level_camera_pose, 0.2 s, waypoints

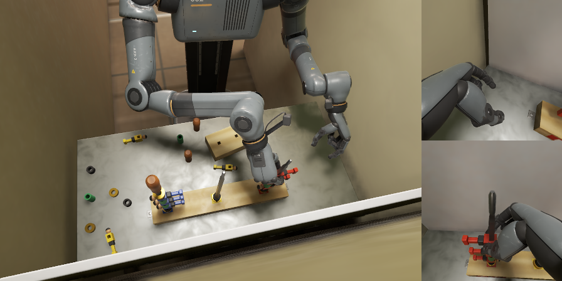R 225 710 216, 55 83 7, -6 12 -99, 6, tips 16 30 123, 25 60 125, 6 45 63, -14 43 56. L 421 798 334, -39 82 -42, -83 -11 54, 32, tips 17 -13 123, 27 -80 125, 6 -44 75, -13 -40 66. Camera 949, 4 91 41, 100 -4 0
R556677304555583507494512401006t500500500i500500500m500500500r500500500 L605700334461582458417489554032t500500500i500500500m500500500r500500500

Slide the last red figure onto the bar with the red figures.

R556678304555583507494512401007t500499500i500501500 L605699334461582458417489554032r500500499
